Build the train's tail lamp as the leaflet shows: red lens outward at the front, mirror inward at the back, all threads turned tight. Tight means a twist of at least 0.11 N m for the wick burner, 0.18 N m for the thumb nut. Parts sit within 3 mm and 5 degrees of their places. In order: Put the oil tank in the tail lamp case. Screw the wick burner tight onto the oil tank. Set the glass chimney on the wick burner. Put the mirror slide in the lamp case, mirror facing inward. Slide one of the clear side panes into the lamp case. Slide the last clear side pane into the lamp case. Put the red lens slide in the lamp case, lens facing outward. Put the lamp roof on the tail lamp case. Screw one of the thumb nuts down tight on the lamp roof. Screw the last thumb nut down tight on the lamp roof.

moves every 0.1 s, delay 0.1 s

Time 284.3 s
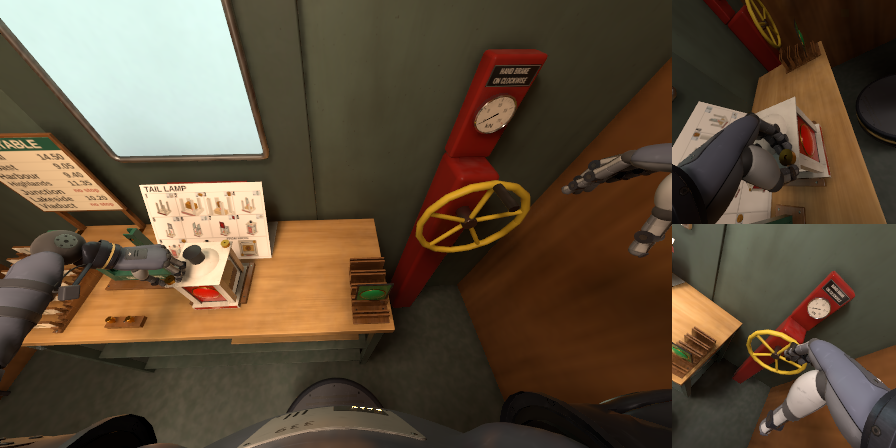C550 R596561307500600500495500600096t515488623i521606624m504606625r487607622l472604602e636568239 L383645323500600499413499450023t518474624i523436625m506435625r490460563l479461557e371596239

L500500499501445500500e513515459
L500500501500447500500e522527470
L500501502500448500500
L500500501500447500500e530533491
L500500500500446500500t497496500i500502501m501503501r500500503l500500503
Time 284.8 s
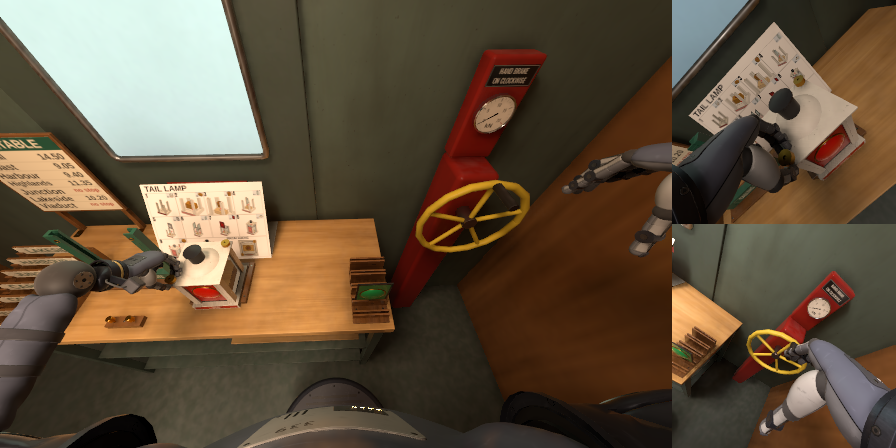C550 R596561307500600500495500600096t515488623i521606624m504606625r487607622l472604602e636568240 L383645323500600499494499400024t518473624i523435624m506434625r490460563l478461557e379604221

L500500500500445501500t497501500
L501500501500469501500t497501500i500503500m501504500
L501501501500512501500t500497499i500500499m500500499
L500501500499544500500t500491498i500502499m500503498r500499498l501500498
L499501499499554500500t501488497i500503499m499503498r500500497e461459492
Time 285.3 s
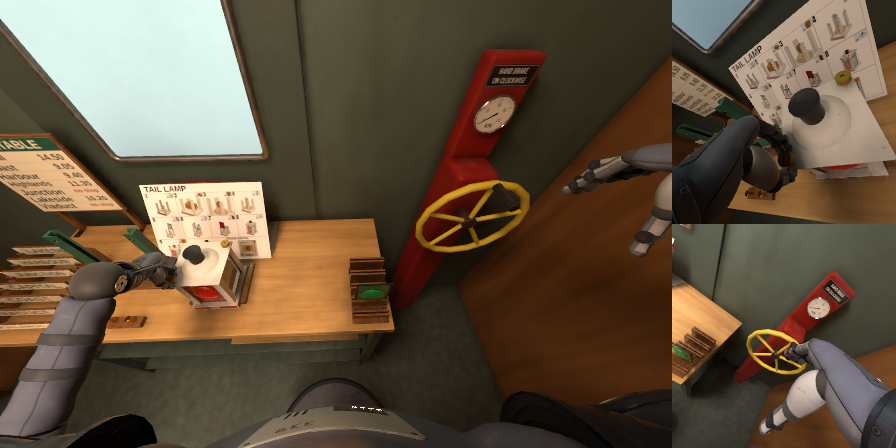C550 R596561307500600500495500600096t515488623i521606624m504606625r487607622l472604602e636568239 L383646323499600500532500405021t516473624i523436625m506436625r490460566l478461560e389616222

L499500499500554499500t500488497i499504499m500505498l501499497
L500500500500553499500t499488497i499505499m500506498r500500497l501500497e473469514
L500501501500553500500r500500497
L500501501500555500500t498489497l500500498e488487535
L500501501500556499500t499492498i500503499m500504499
